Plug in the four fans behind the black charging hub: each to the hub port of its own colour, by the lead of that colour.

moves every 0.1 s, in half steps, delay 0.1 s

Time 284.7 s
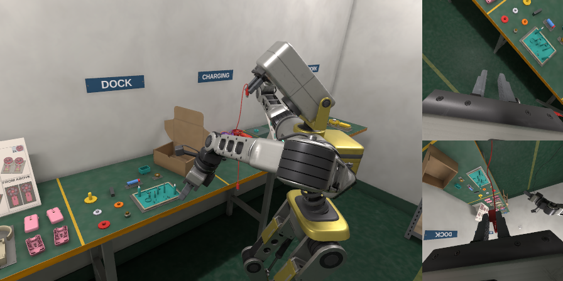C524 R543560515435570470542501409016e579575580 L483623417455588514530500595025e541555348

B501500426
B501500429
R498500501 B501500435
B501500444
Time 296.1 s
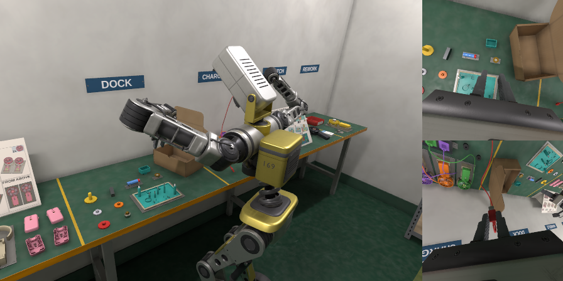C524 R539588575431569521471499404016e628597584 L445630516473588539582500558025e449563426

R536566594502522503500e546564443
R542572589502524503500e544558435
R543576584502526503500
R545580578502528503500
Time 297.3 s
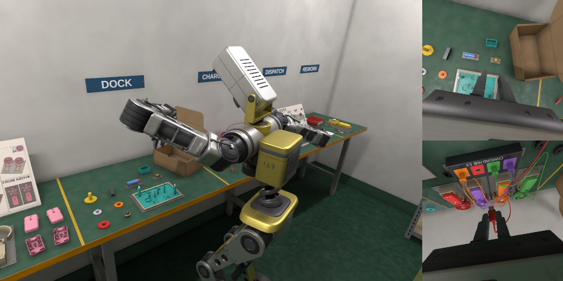C524 R562646622450564559424500435016e647625548 L445630516473588539582500558025e449563426

R509574513500508500500e503494498
R504556507
R501540504
R499526503
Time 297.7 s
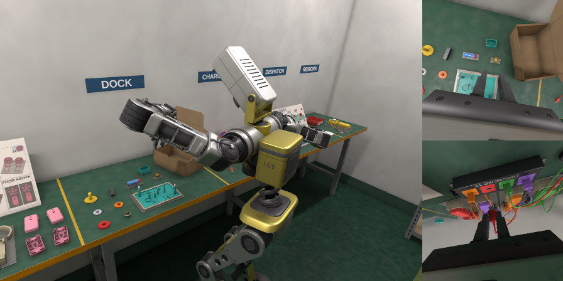C524 R564660624453563561421500439016e647625547 L445630516473588539582500558025e449563426

R497516502
R498510501
R498504501
hold
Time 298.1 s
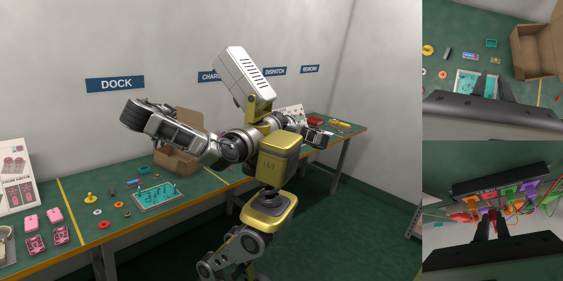C524 R563664625453564561421500439016e647626548 L445630516473588539582500558025e449563426

hold
R500500500
hold
hold
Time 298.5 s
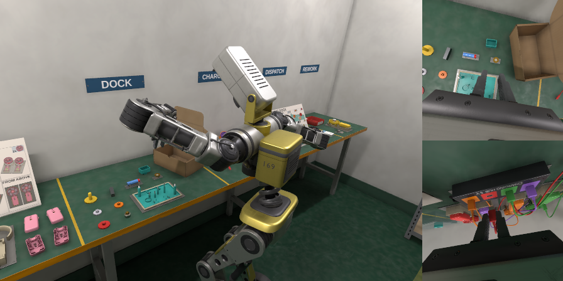C524 R563664625453564561421500439016e647626548 L445630516473588539582500558025e449563426

hold
hold
hold
hold
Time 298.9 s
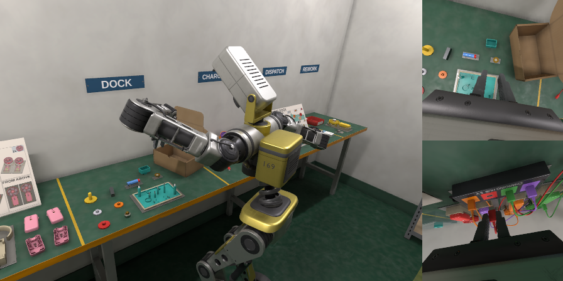C524 R563664625453564561421500439016e647626548 L445630516473588539582500558025e449563426

hold
hold
hold
hold
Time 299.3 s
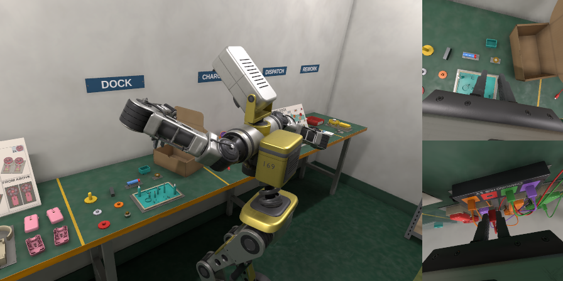C524 R563664625453564561421500439016e647626548 L445630516473588539582500558025e449563426

hold
hold
R498512501
R497524499
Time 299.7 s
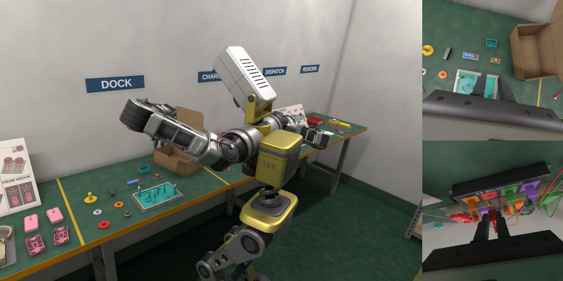C524 R563664625453564561421500439016e647626548 L445630516473588539582500558025e449563426

R499526498
R502524499
R500520500
R500518500
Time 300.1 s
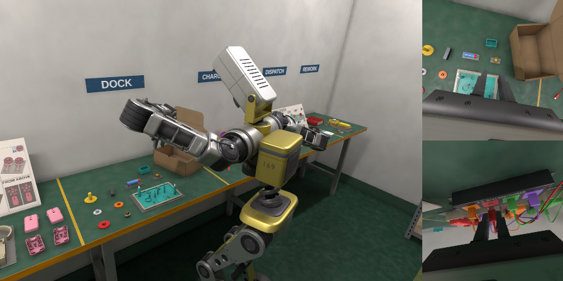C524 R563670625453564561421500439016e646628547 L445630516473588539582500558025e449563426

R500516500
R500516500
R500520500498500501500
R500528500
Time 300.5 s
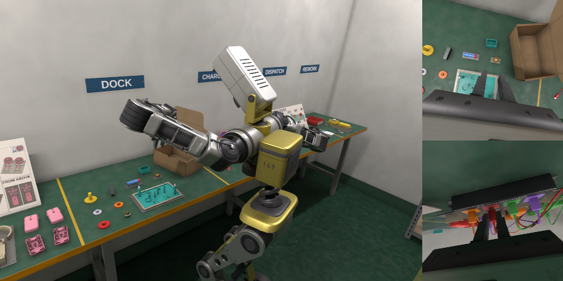C524 R563672625452563562421500439016e645629547 L445630516473588539582500558025e449563426

R500530500
R500532500
hold
hold
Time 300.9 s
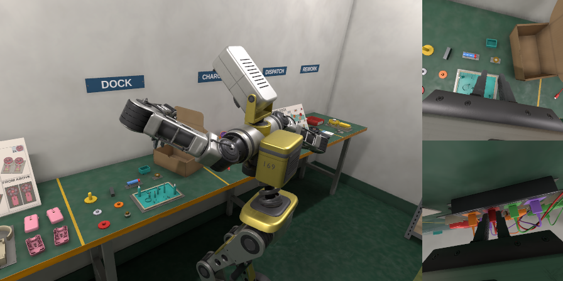C524 R563673625451561563421500439016e645631546 L445630516473588539582500558025e449563426

R500518500
R500510500
R500506500
R500502500496500498513
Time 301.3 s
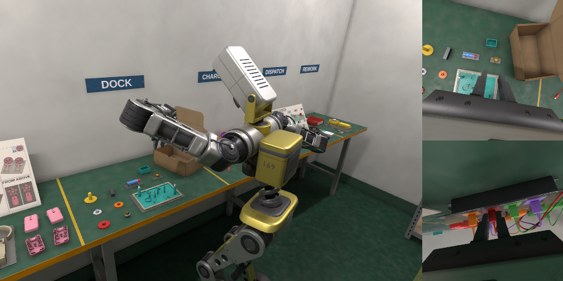C524 R563673625452562562421500439016e645630546 L445630516473588539582500558025e449563426

hold
hold
hold
hold
hold
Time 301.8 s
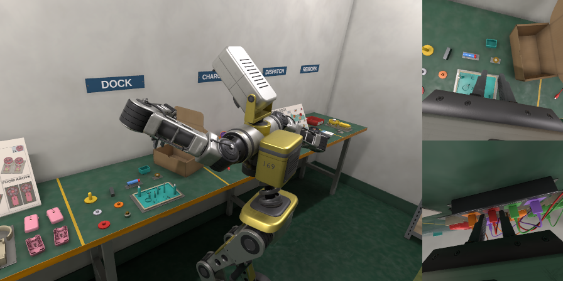C524 R563673625452563561421500439029e645630547 L445630516473588539582500558025e449563426

R502496496
R506490491
R511478488
R513464487
R511444488497500499500e514472493
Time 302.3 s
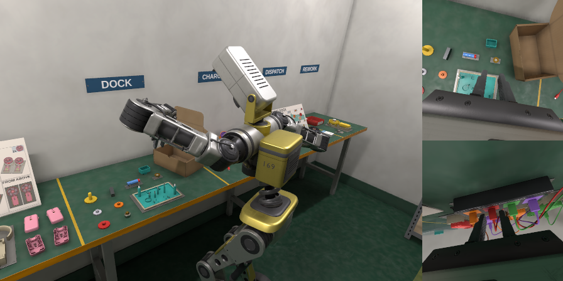C524 R564671623452563561421500439029e647628545 L445630516473588539582500558025e449563426

R508426494495500496500e513466506
R502410503493500493500e508460526
R496402512490500492500e499460546
R492398520486500490500e488462565
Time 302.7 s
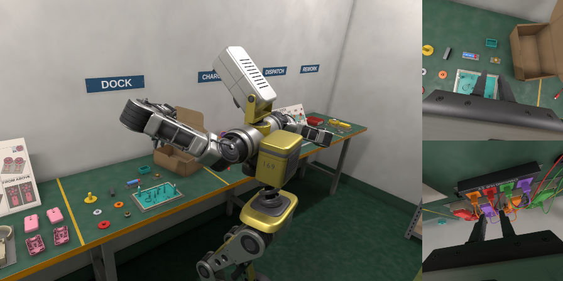C524 R566656622454566559421500439029e649621546 L445630516473588539582500558025e449563426

R489398527485500488500e479464576
R488398529481500486500e466456590
R488400532480500484500e455454595
R485402532480500484500e444454592
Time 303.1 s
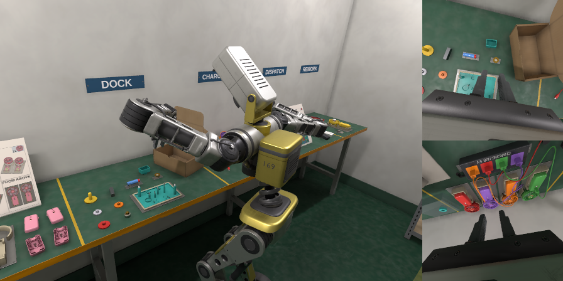C524 R564634627460577550421499439029e645612563 L445630516473588539582500558025e449563426

R487402530480500484500
R489414527483500485500
R491430523485500488500
R495450518490500492500
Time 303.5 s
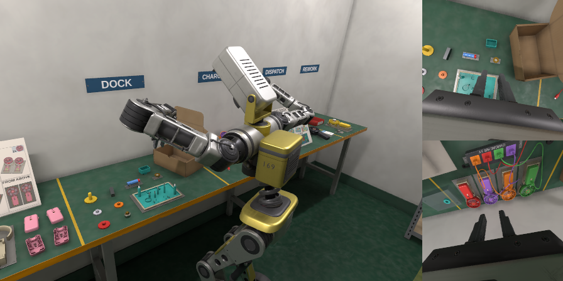C524 R561613633469587538421499438029e632601581 L445630516473588539582500558025e449563426

R498470511494500494500
R501486504
hold
R500500500
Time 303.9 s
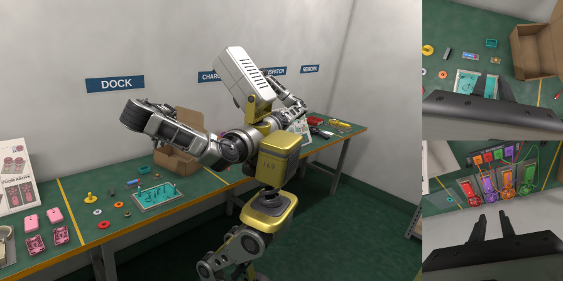C524 R560605636473591533421499438029e625597586 L445630516473588539582500558025e449563426

hold
hold
R500492500e500492500 L500492500e500490500
R500478500e500476500 L500478500e500476500
R500462500e500462500 L500462500e500462500
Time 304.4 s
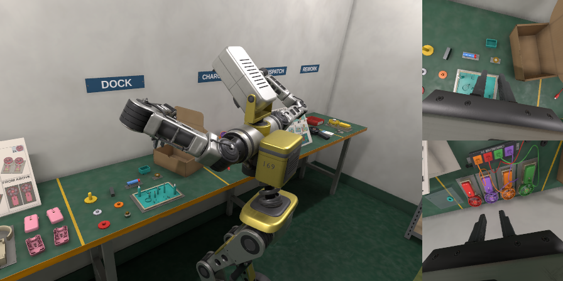C524 R560604636473590533421499438029e625596586 L445629516473588539582500558025e449562426

R500452500e497456502 L500450500e502456499
R500448500e495456503 L500448500e502456499
R500456500e498458501 L500456500e502458499
R500462500e500460500 L500462500e500460500
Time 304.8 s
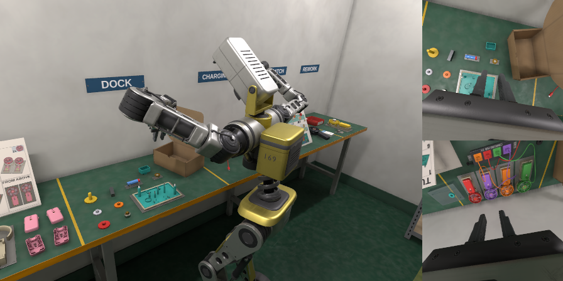C524 R560595636473590533421499438029e625587587 L445620516473588539582500558025e450553426

R500462500e500460500 L500462500e500462500
R500460500e500460500 L500460500e500462500
R500462500e500462500 L500462500e500462500
R500464500e500462500 L500464500e498462501
